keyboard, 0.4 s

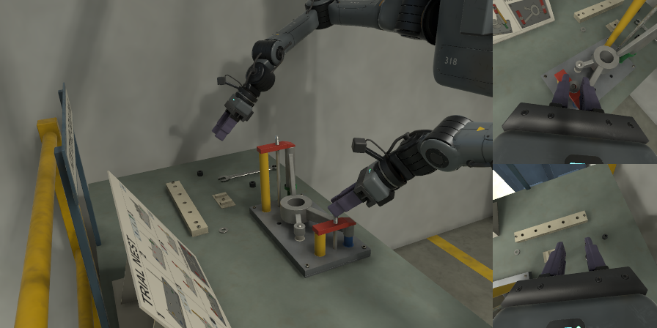R -109 409 1182, -65 74 -17, -26 0 97, 38. L 170 454 783, -69 67 28, 38 0 92, 23. Camera 587, -3 40 92, 100 6 0

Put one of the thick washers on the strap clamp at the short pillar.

L> f5 x23
